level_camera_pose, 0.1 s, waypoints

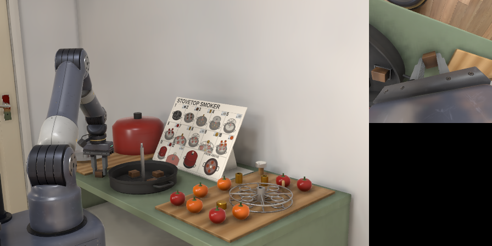R -348 541 1698, 0 100 0, -96 0 27, 32. Base. Camera 562, -1 20 98, 100 3 0
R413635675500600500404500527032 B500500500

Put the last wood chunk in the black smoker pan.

R413628675500600501403500526026
